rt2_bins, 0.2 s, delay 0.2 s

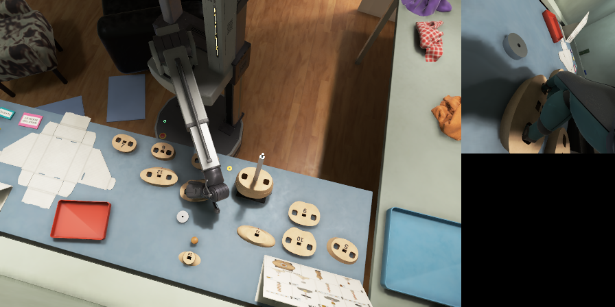R 464 349 761, -30 -20 -93, 57 -82 -1, 51, tips 15 -1 122, 15 95 121, 6 36 84, -8 30 74, -18 31 67. Base. Camera 664 656 2178, -29 -18 -94, -52 86 0

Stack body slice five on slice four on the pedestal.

0 129 129 130 128 128 128 120 128 128 128 128 128 128 128 128 128 128 128 128 128 128 129 128 128 128
